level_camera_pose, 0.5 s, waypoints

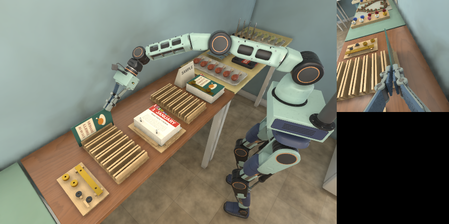R -263 614 672, -53 62 -58, -74 -1 67, 3. Base. Camera 744, 2 69 72, 100 -2 0
R434654418447562442426499567003 B500500500

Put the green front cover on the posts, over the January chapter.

R436636418445559441428502570000
